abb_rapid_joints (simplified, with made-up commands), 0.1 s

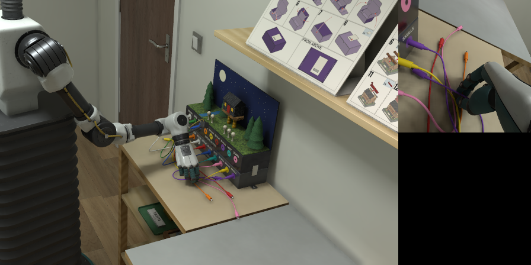R joints 25 4 60 -34 -91 117, 479 -384 17, 16 -7 -98, -41 -91 0, 5, tips 15 36 125, 23 56 126, 7 58 125, -10 40 66, -21 39 60. Torso joints 424. Base. Camera -600 -1554 1067, 60 65 -47, 76 -65 8
MoveAbsJ [24.8,4.1,59.7,-34.0,-91.0,117.1], v10, fine, tool0;
g_MoveTo 5.4;
Set_thumb [14.9,36.4,124.8];
Set_index [23.5,55.6,126.3];
Set_middle [6.5,58.1,125.4];
Set_ring [-9.8,40.0,66.2];
Set_little [-21.5,39.3,59.8];
Set_torso [424.1];
Set_base [0.0,0.0,0.0];

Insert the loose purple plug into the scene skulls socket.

MoveAbsJ [24.9,4.1,59.6,-34.0,-90.9,117.2], v10, fine, tool0;
g_MoveTo 0.0;
Set_thumb [14.9,42.0,124.8];
Set_index [23.5,48.0,124.8];
Set_middle [6.5,53.0,125.4];
Set_ring [-9.9,40.7,65.6];
Set_little [-20.9,39.3,59.2];
Set_base [0.1,-0.2,0.0];
